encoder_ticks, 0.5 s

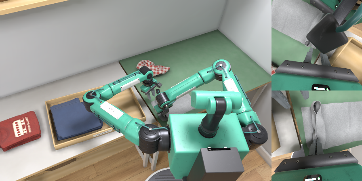R joints 100 -7 -113 104 -98 77 -94, 440 111 820, 27 -15 -95, 40 -88 25, 2. L joints 79 50 -82 110 94 -83 -81, 530 188 872, -9 -23 -97, -65 75 -12, 28. Torso joints 557. Base. Camera -506 367 2166, 64 -4 -76, -4 -100 3
3191,1969,759,3227,936,2929,974,2,2947,2613,1111,3296,3118,1104,1130,28,557,0,0,2048

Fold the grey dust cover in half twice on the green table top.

3190,1954,757,3216,941,2940,975,0,2946,2610,1112,3292,3119,1103,1107,31,557,0,0,2048
